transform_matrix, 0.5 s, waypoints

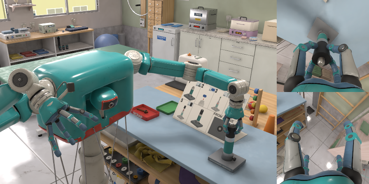R 351 -353 446, 74 20 -64, -2 -95 -31, 126, tips 0 -73 123, 72 0 123, 0 72 123, -72 0 123. L 548 395 184, 0 0 -100, 35 93 -1, 35, tips 0 22 123, 26 0 123, 0 -26 123, -22 0 123. Base. Camera 906 -789 869, -56 73 -39, 79 61 0
right matrix: 0.674 -0.017 0.738 0.351 -0.241 -0.950 0.198 -0.353 0.698 -0.311 -0.645 0.446; gripper: 0.126; thumb: 0.000 -0.073 0.123; index: 0.072 0.000 0.123; middle: 0.000 0.072 0.123; ring: -0.072 0.000 0.123
left matrix: -0.935 0.355 -0.003 0.548 0.355 0.935 -0.005 0.395 0.001 -0.005 -1.000 0.184; gripper: 0.035; thumb: 0.000 0.022 0.123; index: 0.026 0.000 0.123; middle: 0.000 -0.026 0.123; ring: -0.022 0.000 0.123
base: 0.000 0.000 0.000

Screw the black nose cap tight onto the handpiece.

right matrix: 0.671 -0.018 0.741 0.351 -0.242 -0.950 0.196 -0.353 0.701 -0.311 -0.642 0.446
left matrix: -0.938 0.348 -0.003 0.546 0.348 0.938 -0.006 0.394 0.001 -0.007 -1.000 0.183; gripper: 0.045; thumb: 0.000 0.029 0.123; index: 0.033 0.000 0.123; middle: 0.000 -0.032 0.123; ring: -0.029 0.000 0.123
